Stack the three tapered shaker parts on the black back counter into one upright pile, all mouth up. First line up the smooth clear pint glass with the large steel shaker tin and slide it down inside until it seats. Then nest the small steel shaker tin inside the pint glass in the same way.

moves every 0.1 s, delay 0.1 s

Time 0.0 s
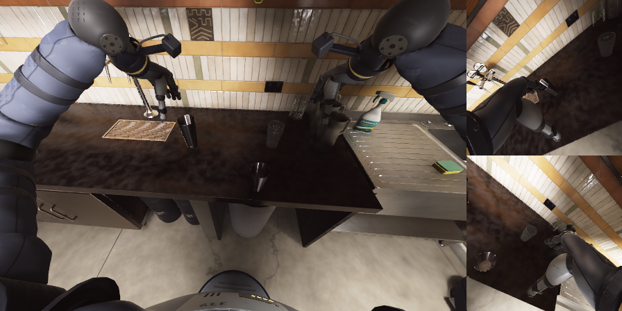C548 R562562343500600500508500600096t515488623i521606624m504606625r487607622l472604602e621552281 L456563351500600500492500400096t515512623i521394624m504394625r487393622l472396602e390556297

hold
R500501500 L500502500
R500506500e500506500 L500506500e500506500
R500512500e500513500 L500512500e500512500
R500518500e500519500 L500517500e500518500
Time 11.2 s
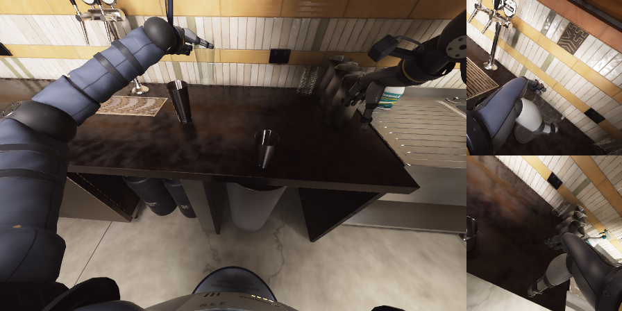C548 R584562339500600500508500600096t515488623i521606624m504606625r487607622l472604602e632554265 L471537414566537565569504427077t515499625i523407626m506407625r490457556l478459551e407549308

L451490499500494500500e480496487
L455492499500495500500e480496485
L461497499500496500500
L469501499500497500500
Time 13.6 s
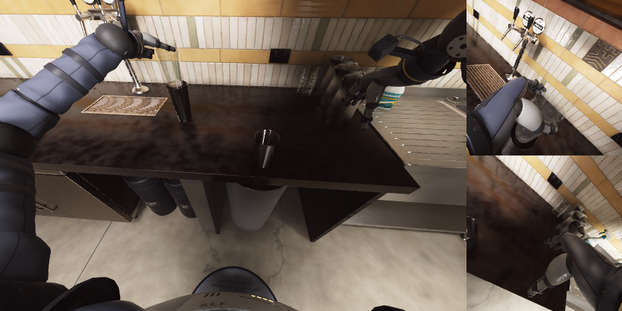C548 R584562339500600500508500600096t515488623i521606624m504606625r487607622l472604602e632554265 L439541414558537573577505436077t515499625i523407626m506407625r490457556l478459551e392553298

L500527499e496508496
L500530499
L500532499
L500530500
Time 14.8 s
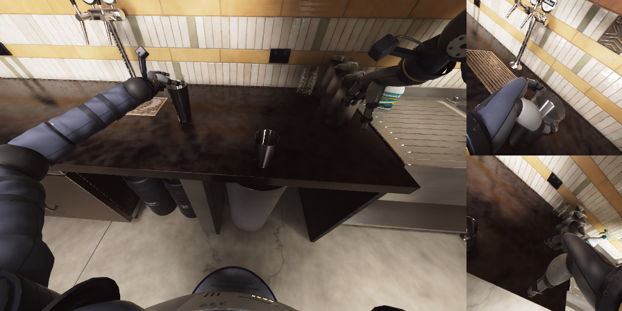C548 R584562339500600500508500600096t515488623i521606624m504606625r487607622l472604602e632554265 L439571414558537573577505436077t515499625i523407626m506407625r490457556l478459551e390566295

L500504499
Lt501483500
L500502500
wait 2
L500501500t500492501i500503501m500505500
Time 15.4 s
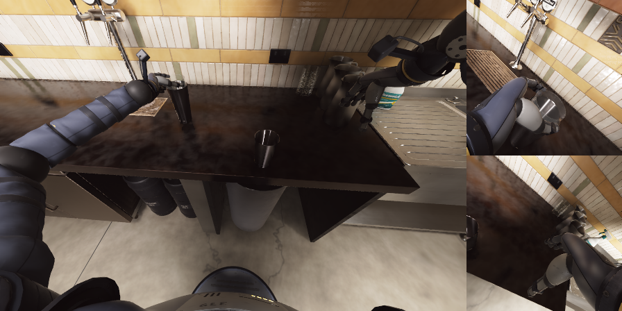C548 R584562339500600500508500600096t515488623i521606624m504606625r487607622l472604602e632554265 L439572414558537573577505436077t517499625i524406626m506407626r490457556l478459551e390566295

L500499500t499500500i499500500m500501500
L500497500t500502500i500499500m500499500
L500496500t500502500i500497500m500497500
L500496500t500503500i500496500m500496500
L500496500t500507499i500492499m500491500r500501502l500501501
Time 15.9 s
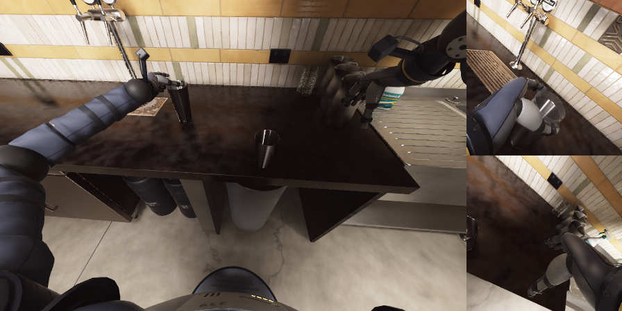C548 R584562339500600500508500600096t515488623i521606624m504606625r487607622l472604602e632554265 L439571414558537573577505436083t517502625i524403626m506404626r490457556l478459551e390566295

L500493500t499509499i500493499m500490500r500503503l501503503
L500488500t499507499i500495499r500502506l501502505
L501479499t499504499
L502471499r500500503
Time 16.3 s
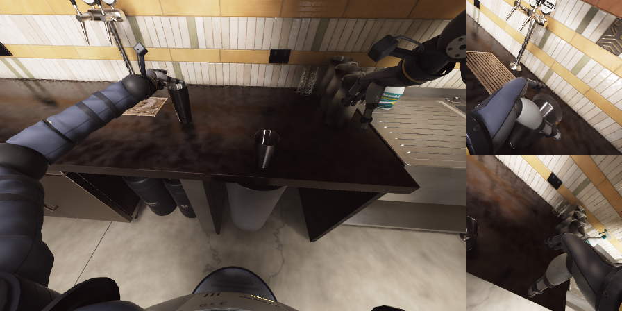C548 R584562339500600500508500600096t515488623i521606624m504606625r487607622l472604602e632554265 L439567414558537573577505436096t516511623i524396625m507394626r490460561l479461555e390565295

L503462498499502501500r500500502l500500502e501481503
L504455496499503503500i500499500r500500502e501475503
L506450494498505505500r500500502l500500502
L510448491497507506500r500500502
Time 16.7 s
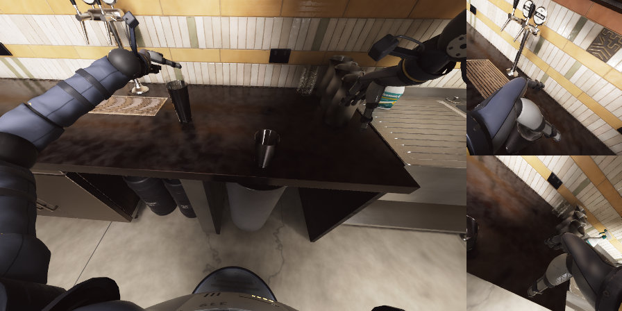C548 R584562339500600500508500600096t515488623i521606624m504606625r487607622l472604602e632554265 L441550412559540570575506434096t516512623i524394624m507393626r490460564l478461557e390557296

L516450487497508506500r500500502l501500502
L522454483497508507500e507473503
L529462478496507507500e509474504
L534471472496507507500e508479503
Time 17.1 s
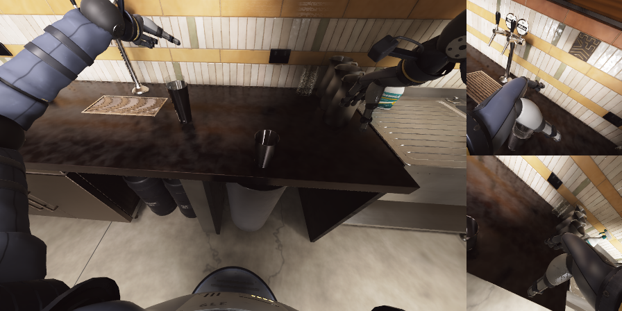C548 R584562339500600500508500600096t515488623i521606624m504606625r487607622l472604602e632554265 L449530406562548562566510426096t516512623i524395625m507393626r490460566l479461559e393546298

L538483469497508507500e506486502
L540494468497508507500e505489501
L541504468496508507500e505492502
L541510468496508507500e506494503
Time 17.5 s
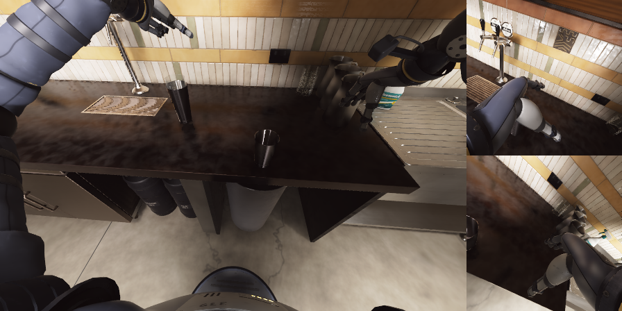C548 R584562339500600500508500600096t515488623i521606624m504606625r487607622l472604602e632554265 L465525393563558552557512418096t516512623i524395625m507393626r490460566l479461560e395539299

L540516468496508507500e506497504
L539520469497508507500e507499505
L538522470497508507500e508499506
L537524471496508507500e510499507
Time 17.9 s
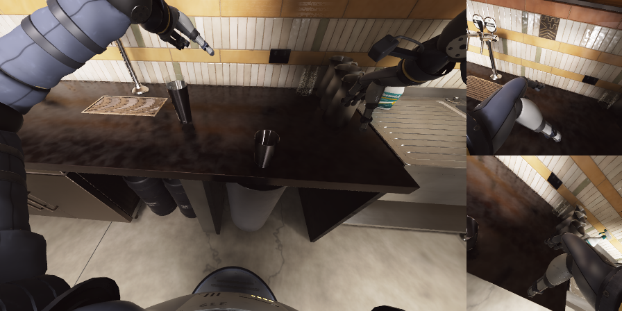C548 R584562339500600500508500600096t515488623i521606624m504606625r487607622l472604602e632554265 L482532379562567542546513412096t516512623i524395625m507393626r490460566l479461560e398537301

L537526472496508506500e512500508
L536528472496508507500
L535529472496508507500
L535530473496508507500
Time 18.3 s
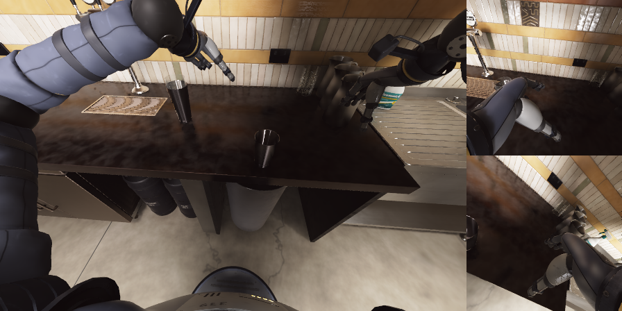C548 R584562339500600500508500600096t515488623i521606624m504606625r487607622l472604602e632554265 L497544366559575531534512407096t516512623i524395625m507393626r490460566l479461560e403537304

L534531474496508507500
L534532474497508507500e520502511
L533534475497508507500e521503511
L531535476496508507500e522505511
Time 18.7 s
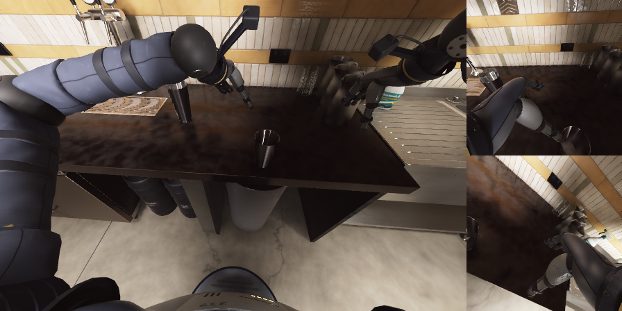C548 R584562339500600500508500600096t515488623i521606624m504606625r487607622l472604602e632554265 L512558354554582521522511403096t516512623i524395625m507393626r490460566l479461560e411539309

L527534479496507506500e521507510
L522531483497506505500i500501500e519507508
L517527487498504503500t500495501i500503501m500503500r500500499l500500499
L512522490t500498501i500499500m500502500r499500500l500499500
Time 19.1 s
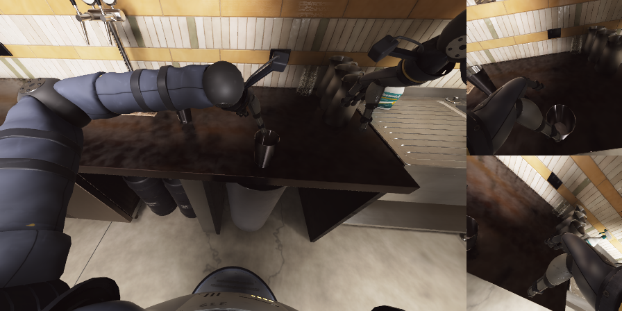C548 R584562339500600500508500600096t515488623i521606624m504606625r487607622l472604602e632554265 L522572346548587512511507401096t516512623i524398626m507394626r490460566l479461560e420541313

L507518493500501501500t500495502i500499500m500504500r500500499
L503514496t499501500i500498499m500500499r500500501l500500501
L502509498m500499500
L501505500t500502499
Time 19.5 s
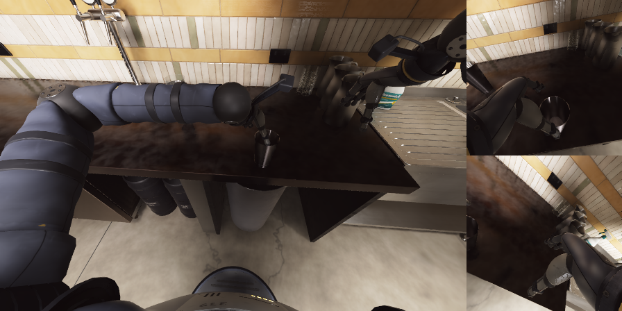C548 R584562339500600500508500600096t515488623i521606624m504606625r487607622l472604602e632554265 L525579343547587511510507401096t515509624i524399626m506396625r490460566l479461560e424545315

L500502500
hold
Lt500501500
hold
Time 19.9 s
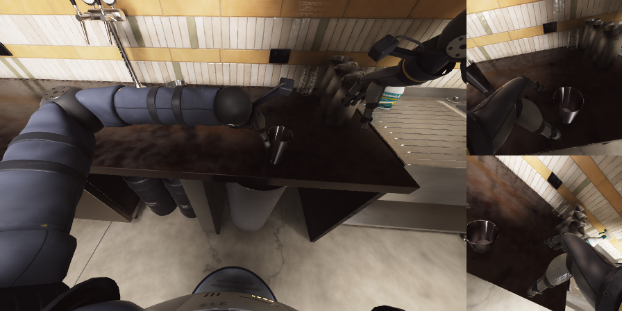C548 R584562339500600500508500600096t515488623i521606624m504606625r487607622l472604602e632554265 L525580343547587511510507401096t515510623i523401626m507395626r490460567l479461560e424546315

hold
L503496502
L506493503
L512492505500501500500
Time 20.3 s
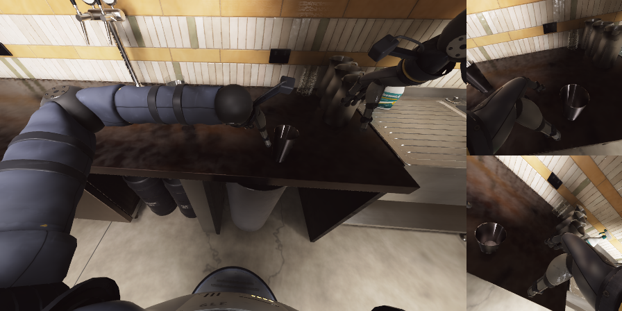C548 R584562339500600500508500600096t515488623i521606624m504606625r487607622l472604602e632554265 L526579344547587511510507401096t515511624i523401626m507395626r490460567l479461560e425546315

L517494507500502500500
L520498508499503500500e515496503
L518502508
L512505506500501499500
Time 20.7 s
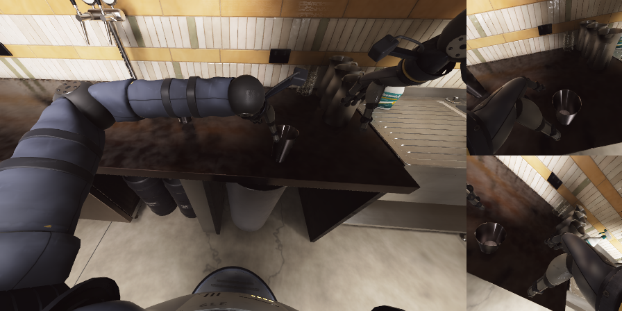C548 R584562339500600500508500600096t515488623i521606624m504606625r487607622l472604602e632554265 L533577347548588509507506400096t515511624i523401626m507395626r490460567l479461560e430544316

L507508502
L504509501
L504509501
L505509501
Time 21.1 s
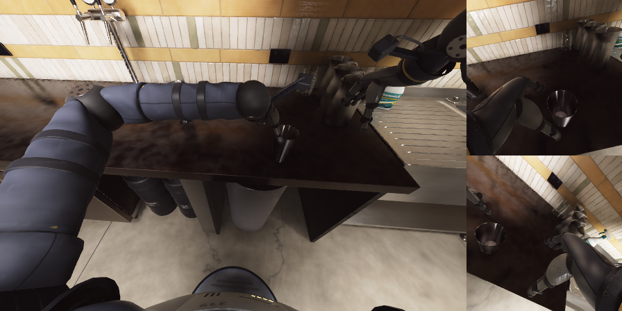C548 R584562339500600500508500600096t515488623i521606624m504606625r487607622l472604602e632554265 L537581348548587509507506400096t515511624i523401626m507395626r490460567l479461560e434546317

L506511501t500498501i500497499m500503500
L507513501t500495501i500498499m500502500r500500499l500500499
L507513501t500498501m500502500
L506511501t500497501i500497499
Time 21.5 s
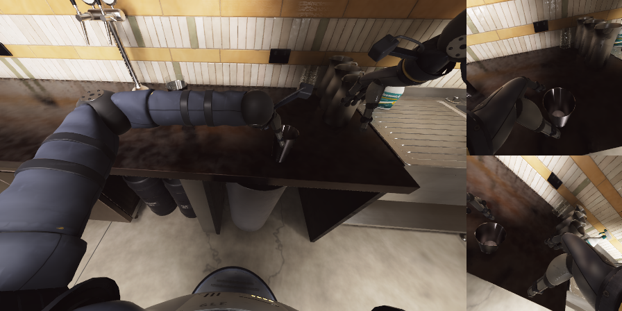C548 R584562339500600500508500600096t515488623i521606624m504606625r487607622l472604602e632554265 L539586348548587509507506400093t515507624i523402627m506397626r490460566l478461560e436549318

L504508500t500493501i500498499m500503500r500500498l501500499
L503505500t500492500i501501499m500507500r500500501l501500500
L502503500t500491499i501497499m500511500r500500501l500500501
Lt500493499i501492498m500512500l500500501
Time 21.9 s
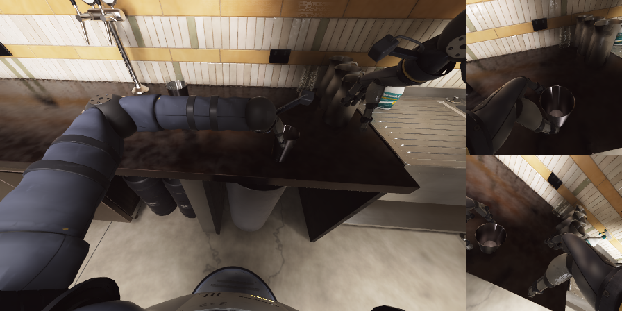C548 R584562339500600500508500600096t515488623i521606624m504606625r487607622l472604602e632554265 L541589349548587509507506400080t515499625i523405627m506403626r490460566l479461559e438551318

Lt500501500i500492498m500500499
Lt500495500i500501499m500502499r500500499l500500499
Lt500489500i500508501m500504500r500500497l500500497
Lt500485500i500509501m500508500l501500497
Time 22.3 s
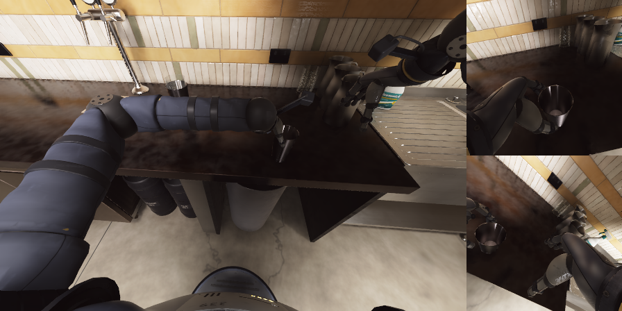C548 R584562339500600500508500600096t515488623i521606624m504606625r487607622l472604602e632554265 L541589349548587509507506400073t515494625i523402626m506409625r490460565l479461559e438551318

Lt500488499i500508500m500507500r500500497l501499497
Lt500491499i500507500m500506500l501500498
Lt500502501i500501500m500498500l501500500
Lt500519502i500491500m500486501r500500502l500500502
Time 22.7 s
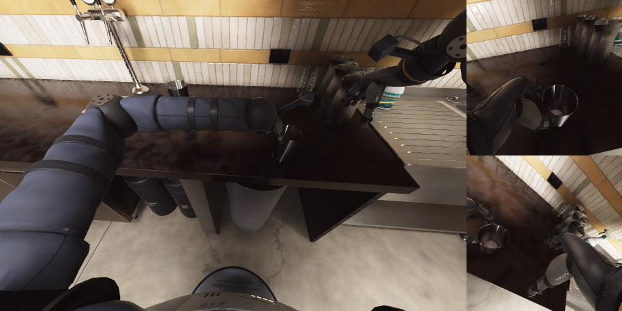C548 R584562339500600500508500600096t515488623i521606624m504606625r487607622l472604602e632554265 L541589349548587509507506400050t515480624i524411626m506418625r490460562l479460556e438551318

Lt500527500i500489500m500479501r500499503l500500503
Lt500523498i500489498m500484500r500499503
Lm500492499r500500502l500500502
hold
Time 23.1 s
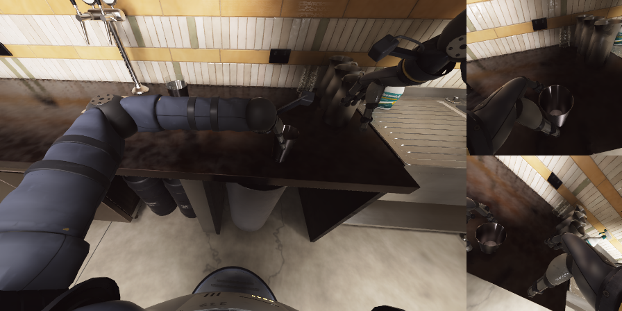C548 R584562339500600500508500600096t515488623i521606624m504606625r487607622l472604602e632554265 L541589349548587509507506400095t515508624i523399626m506397626r490459565l479461559e438551318

hold
hold
L502500502500501501500
L505500504
L508500505
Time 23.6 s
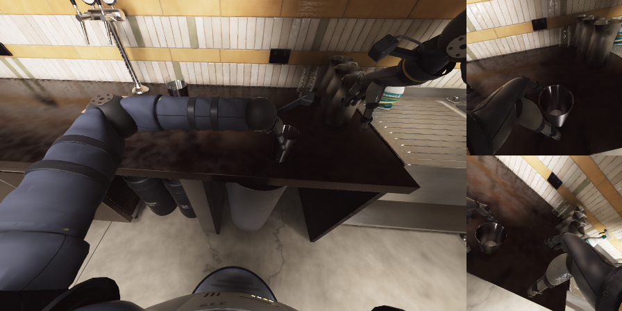C548 R584562339500600500508500600096t515488623i521606624m504606625r487607622l472604602e632554265 L541589349548587509506506400096t515510624i523399626m506396625r490460566l479461559e439551318

L511500504t500499500i500499499m500501500
L511500503e511496500
Re500501501 L509500501t500496501i500501500m500504500e508495500
L506498500t500494501i500497499m500502500e505498500
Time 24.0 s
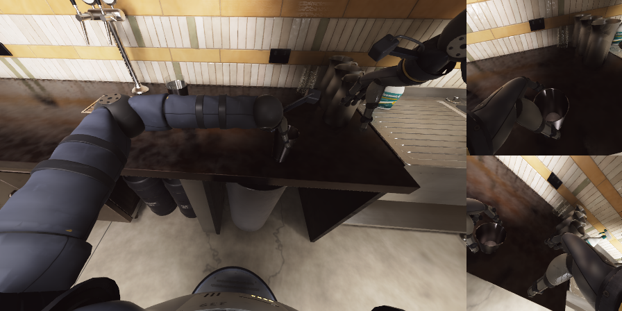C548 R584561339500600500508500600096t515488623i521606624m504606625r487607622l472604602e632554265 L546589351548587508506506400095t515509624i523401626m506396625r490460566l479461559e443550318

Re501497498 L504498500t500490502i500498499m500504500r500500498l500500498
Lt500487502i500501500m500505501r500500497
L500501500t500486502i500503501m500507501r500500497l501500497
Lr500500497
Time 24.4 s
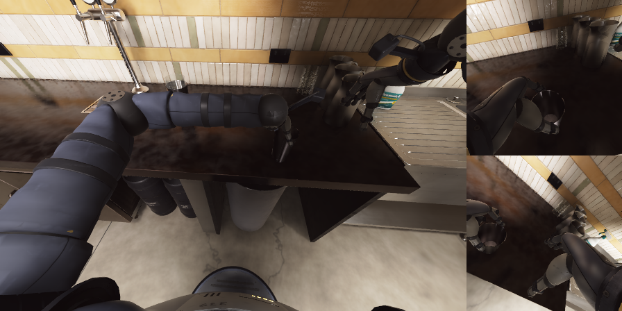C548 R584562339500600500508500600096t515488623i521606624m504606625r487607622l472604602e632554265 L547589351548587508506506400082t515500626i523404627m506401625r490460564l479461558e445550318

Lt500491500i500503500m500503500r500500497l501499498
Li500506501m500502500r500500497l500500498
L500501501i500507501m500503500r500500497l500500498
Lt499492500i500507501m500504500l500500498
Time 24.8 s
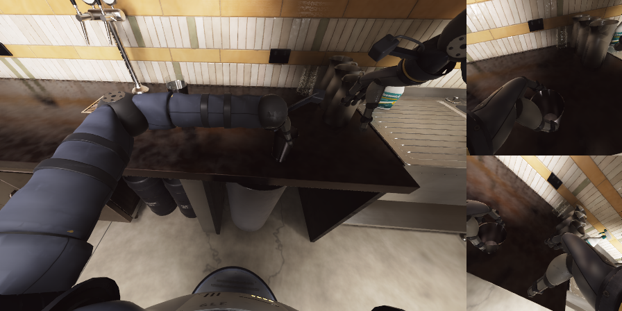C548 R584562339500600500508500600096t515488623i521606624m504606625r487607622l472604602e632554265 L547589351548587508506506400077t516496626i523403627m506405626r490460561l479460555e445550318

Lt499491500i499507500r500499497l500499498
L500498500t500490500l500499498
L500494500t500489500m500504499
L499487501501500499500t501489500i500507500r499499499l500499499
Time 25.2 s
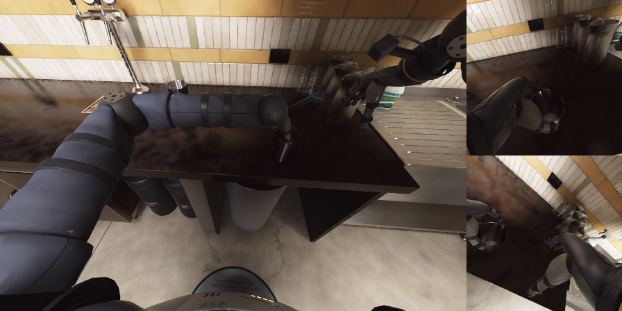C548 R584562339500600500508500600096t515488623i521606624m504606625r487607622l472604602e632554265 L547589351548588508506506400076t515496625i523405626m506406626r490459557l479459552e445550318

L497480501t501488500m500505500l500499499
L492472503500499500500
L487465507500498500500i500508501m500506500r500498499
L480462512500497500500
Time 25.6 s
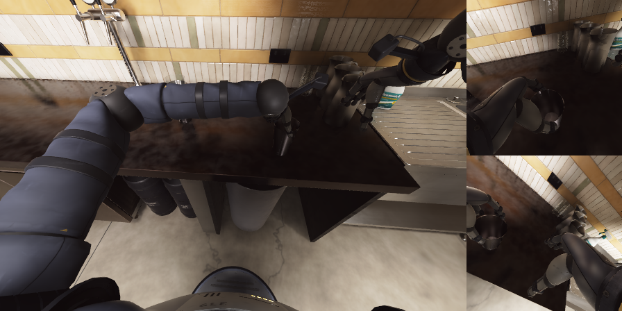C548 R584562339500600500508500600096t515488623i521606624m504606625r487607622l472604602e632554265 L545579352548587509507507400075t515496625i523405626m506407626r490458556l478458551e443546318

L473461515500495500500e482478495
L468463518500493500500
L465466520500492500500
L463469522500492500500
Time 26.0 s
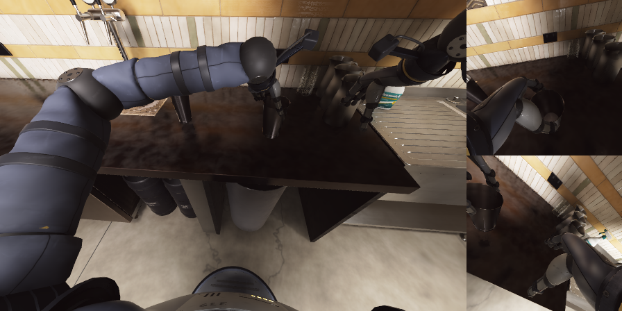C548 R584562339500600500508500600096t515488623i521606624m504606625r487607622l472604602e632554265 L534564359547587513515507401075t515497625i523406626m507407625r490457556l478458551e436538316

L461471523500493500500
L460473523500493500500e479490493
L459475523500492500500e480489492
L458476524501492500500t502487500i499507501m500505500e481491492
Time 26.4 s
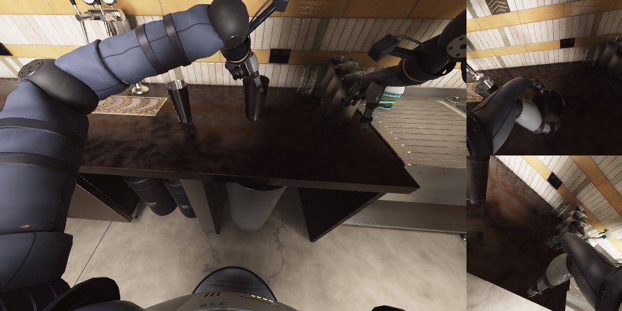C548 R584562339500600500508500600096t515488623i521606624m504606625r487607622l472604602e632554265 L517552369546587518526507404075t515497625i523406626m507407625r490457556l478458551e428534313

L458478524501493500500e483493493
L458479525500493500500e486494494
L458480525500492500500e487495494
L457481524500492500500e489495494
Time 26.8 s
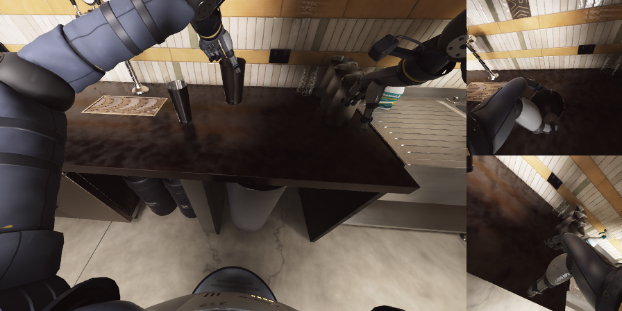C548 R584562339500600500508500600096t515488623i521606624m504606625r487607622l472604602e632554265 L499543380543587523536507407075t516496625i523406626m507407625r490457556l478458551e420531310

L457482524500492500500e490495494
L457483525500492500500e492495495
L457483526501493500500e494495496
L456485526501493500500
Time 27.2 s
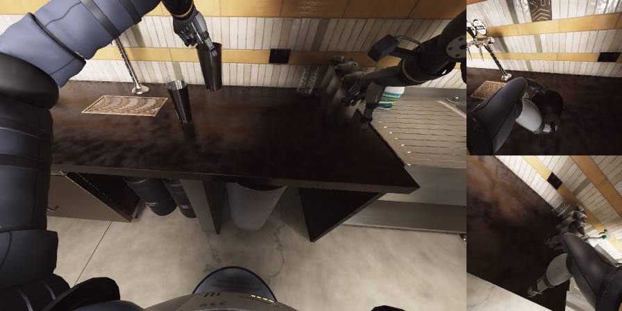C548 R584562339500600500508500600096t515488623i521606624m504606625r487607622l472604602e632554265 L481535391541587528546506412075t516496625i523406626m507407625r490457556l478458551e416529308

L456486525500492501500
L456486525500492501500
L456488526501492500500
L458490525501493500500
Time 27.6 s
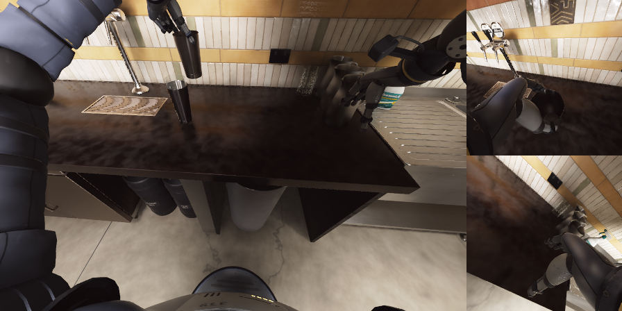C548 R584562339500600500508500600096t515488623i521606624m504606625r487607622l472604602e632554265 L461530402537587532556506417075t516496625i523406626m507407625r490457556l478458551e416527307

L463492522501494500500
L469495518500495500500
L474499515500496500500
L480502512
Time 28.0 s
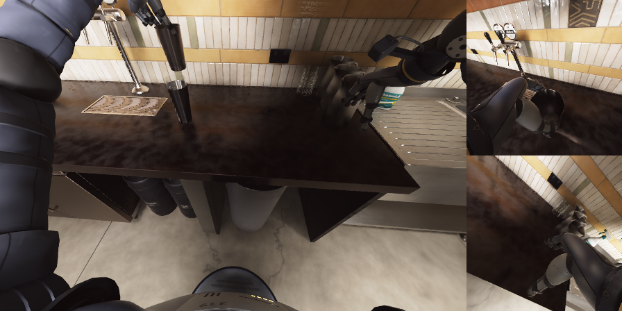C548 R584562339500600500508500600096t515488623i521606624m504606625r487607622l472604602e632554265 L446527412535587534562506422075t516496625i523406626m507407625r490457556l478458551e420526308

L486505508
L493506504
L496504502501499500500
L499502500
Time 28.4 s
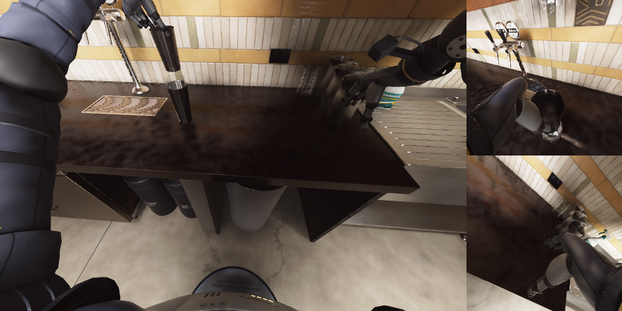C548 R584562339500600500508500600096t515488623i521606624m504606625r487607622l472604602e632554265 L441529415534587535563506423075t516496625i523406626m507407625r490457556l478458551e421527309

Le497497498
hold
hold
L500499500
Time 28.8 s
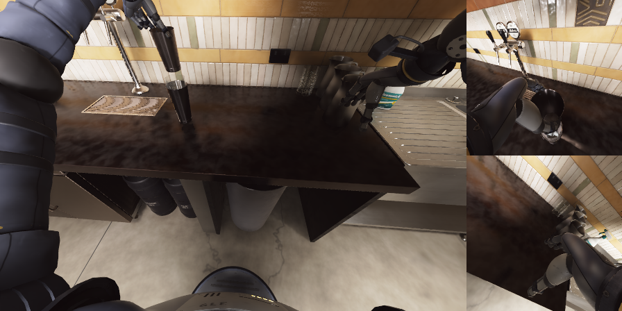C548 R584562339500600500508500600096t515488623i521606624m504606625r487607622l472604602e632554265 L441530415534587536563507423075t516496625i523406626m507407625r490457556l478458551e420526309

hold
hold
L500508498499501500500
L500516497t500488500i500508501
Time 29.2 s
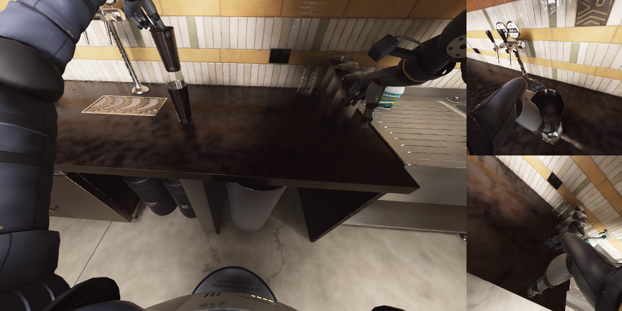C548 R584562339500600500508500600096t515488623i521606624m504606625r487607622l472604602e632554265 L441530415534587536563507423075t516496625i523405626m507407625r490457556l478458551e420526309

L499521498
L499522500
L499526500
L500528499
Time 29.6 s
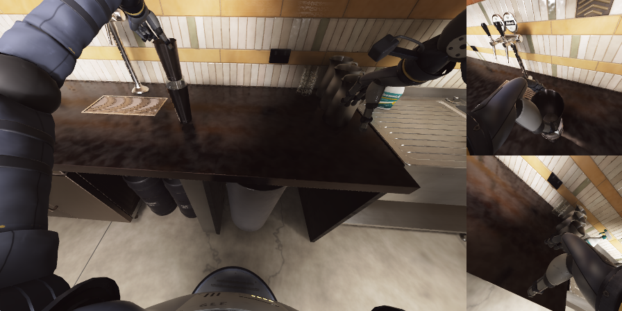C548 R584562339500600500508500600096t515488623i521606624m504606625r487607622l472604602e632554265 L441539414534587535563506422075t515497625i523406626m507407625r490457556l478458551e415531308

L500529499
L500529500
L500525500
L500521499
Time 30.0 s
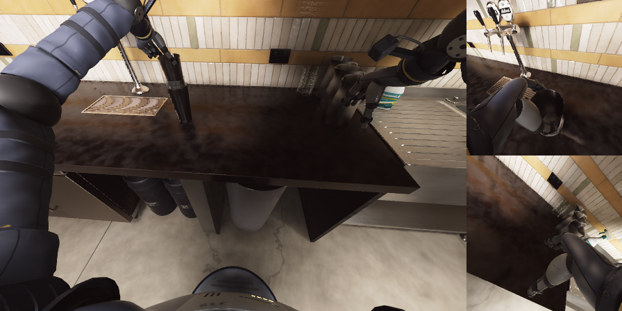C548 R584562339500600500508500600096t515488623i521606624m504606625r487607622l472604602e632554265 L441552414534587535563506422075t515497625i523406626m507407625r490457556l478458551e410538308

L500516499e494505498
L500513499
L500510499
L500509499
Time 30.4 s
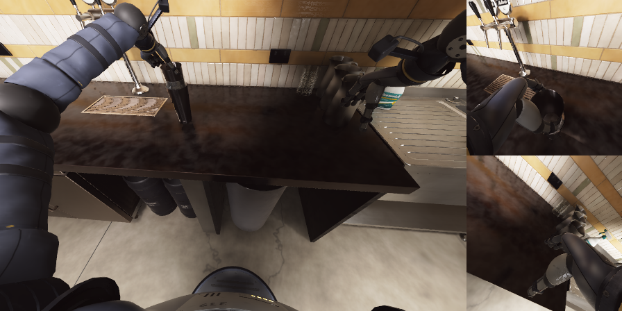C548 R584562339500600500508500600096t515488623i521606624m504606625r487607622l472604602e632554265 L441559414534587535563506422075t515496625i523406626m507407625r490457556l478458551e407541307

L500506500
L500507500
L500507500
hold
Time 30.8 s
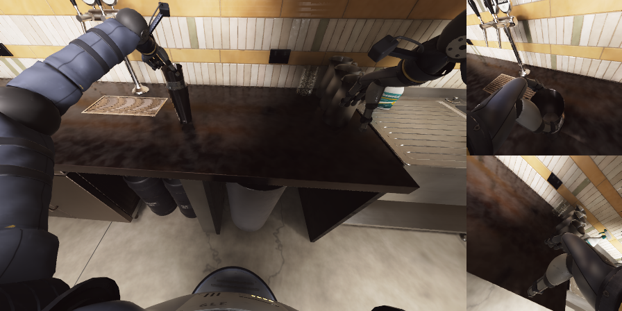C548 R584562339500600500508500600096t515488623i521606624m504606625r487607622l472604602e632554265 L441560415534587535563507422074t517496625i524406626m507407625r490457556l478458551e406543307

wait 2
L500502500t499491500i499506501m500504500
L500500500t500497500i500502500m500501500
L500499501t500501500i500499500m500499500
L500497500t500502500i500498500m500498500
